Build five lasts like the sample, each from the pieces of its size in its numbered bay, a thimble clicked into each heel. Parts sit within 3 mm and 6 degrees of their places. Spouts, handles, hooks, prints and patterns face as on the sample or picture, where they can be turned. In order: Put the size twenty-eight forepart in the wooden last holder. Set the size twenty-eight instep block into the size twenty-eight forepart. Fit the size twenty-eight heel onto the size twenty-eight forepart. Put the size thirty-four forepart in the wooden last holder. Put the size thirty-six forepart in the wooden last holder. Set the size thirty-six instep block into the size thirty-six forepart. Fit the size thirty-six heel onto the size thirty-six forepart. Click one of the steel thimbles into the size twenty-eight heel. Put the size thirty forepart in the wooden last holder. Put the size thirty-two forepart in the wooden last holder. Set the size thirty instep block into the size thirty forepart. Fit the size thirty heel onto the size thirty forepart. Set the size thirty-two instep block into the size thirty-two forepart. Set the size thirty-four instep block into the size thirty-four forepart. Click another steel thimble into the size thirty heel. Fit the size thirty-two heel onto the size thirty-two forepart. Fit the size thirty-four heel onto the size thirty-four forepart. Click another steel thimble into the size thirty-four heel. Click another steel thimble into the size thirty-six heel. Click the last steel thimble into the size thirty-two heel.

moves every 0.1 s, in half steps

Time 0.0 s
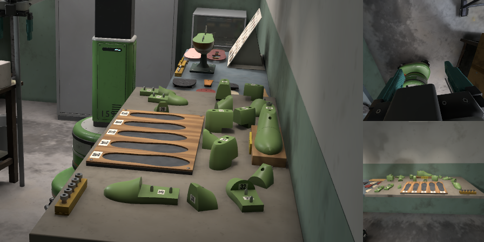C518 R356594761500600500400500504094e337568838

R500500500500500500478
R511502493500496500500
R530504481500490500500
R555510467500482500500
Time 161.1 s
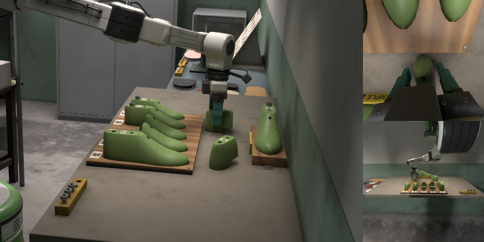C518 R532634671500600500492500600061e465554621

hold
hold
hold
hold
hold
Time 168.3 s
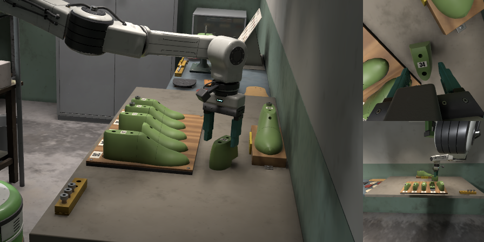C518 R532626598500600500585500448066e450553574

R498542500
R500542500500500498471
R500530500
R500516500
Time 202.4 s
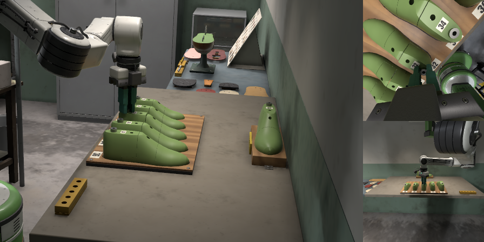C518 R467621645499600501421500438015e438563563

hold
hold
R500506502500500500510
R500510502500500498509
R500508500
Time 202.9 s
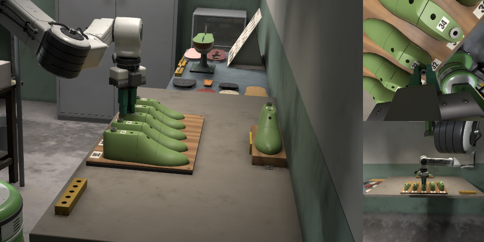C518 R467622645500600501421500438015e438564563

hold
hold
hold
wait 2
R500480500
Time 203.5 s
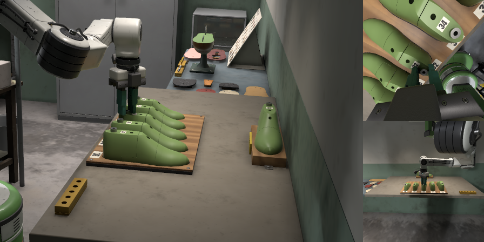C518 R467622645500600501421501438024e438564563

R500456500498500500540e514470499
R500432500498500500540e518454496
R500418500500500500540
R498414500500500500540
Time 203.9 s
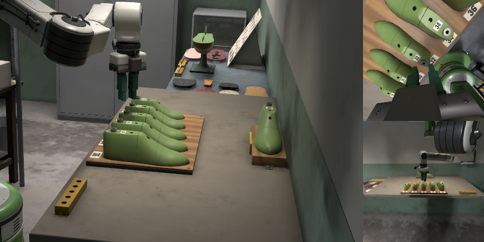C518 R467612645500600500421500438024e441556563

R498422500500500502540
R500438500500500502540
R500458500500500500540
R500480500500500500540
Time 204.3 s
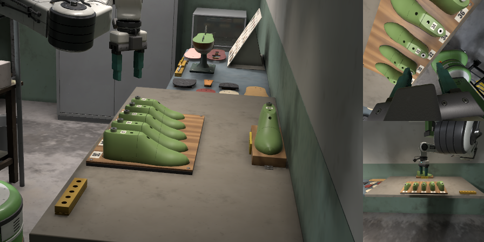C518 R467596645500600500422500438063e443549563

R500494500
hold
hold
hold
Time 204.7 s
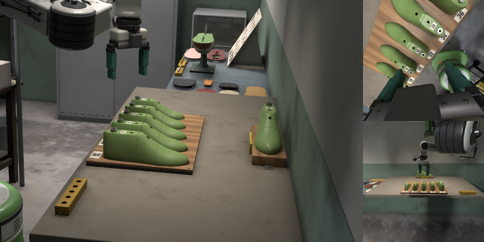C518 R467595645500600500422500438094e443548563

hold
hold
hold
hold
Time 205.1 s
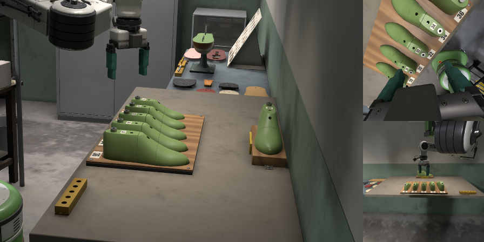C518 R467595645500600500421500438094e443548563

hold
hold
hold
hold
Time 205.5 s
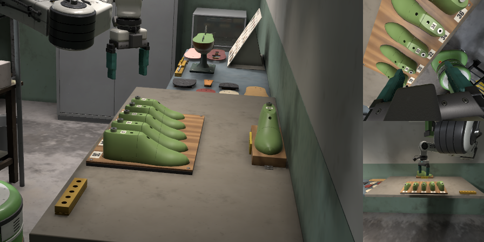C518 R467595645500600500421500438094e443548563

done
